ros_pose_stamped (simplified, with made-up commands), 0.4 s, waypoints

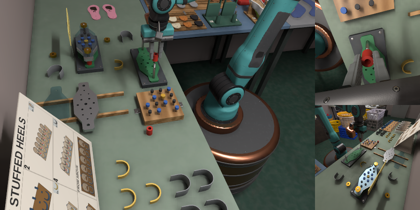R 448 47 909, 0 1 -100, 100 6 0, 21. Camera 650 865 1512, -19 -67 -72, -98 20 7
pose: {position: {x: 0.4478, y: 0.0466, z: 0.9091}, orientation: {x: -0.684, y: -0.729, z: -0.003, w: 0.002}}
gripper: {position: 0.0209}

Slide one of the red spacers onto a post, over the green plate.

pose: {position: {x: 0.4472, y: 0.0401, z: 0.8649}, orientation: {x: -0.684, y: -0.729, z: 0.001, w: -0.001}}
gripper: {position: 0.0149}
